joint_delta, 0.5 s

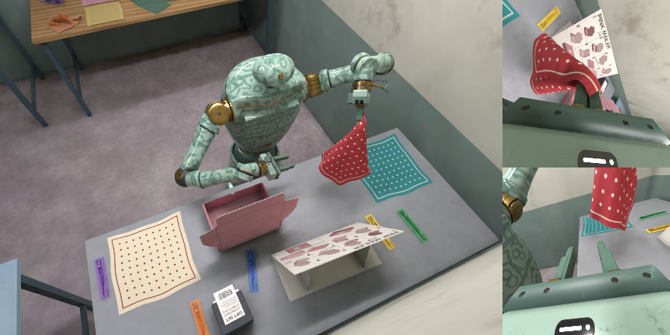R joints 59 49 -42 128 -82 52 -50, 425 -34 995, -1 98 -20, 100 1 0, 41. L joints 152 53 -88 111 129 -92 132, 512 178 1228, 68 -32 -66, 36 -64 68, 2. Torso joints 195. Base. Camera 1017 -471 2039, -50 22 -84, 39 92 1

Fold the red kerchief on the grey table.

L477530513479539565554499 B500500500
